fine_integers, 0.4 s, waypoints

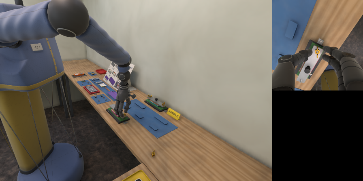R 697 -30 871, -1 0 -100, -36 -93 0, 32, tips 0 -28 176, 15 26 178, -15 26 178. Base. Camera 906 -871 1422, -14 90 -41, 98 17 5
69703,-2963,87093,-30874,5758,114,3173,0,-2805,17634,1517,2622,17826,-1517,2615,17774,0,0,0

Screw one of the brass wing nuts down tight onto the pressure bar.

69700,-2987,87095,-30870,5757,115,2017,0,-2214,17632,1517,1821,17732,-1517,2052,17774,-2,0,1
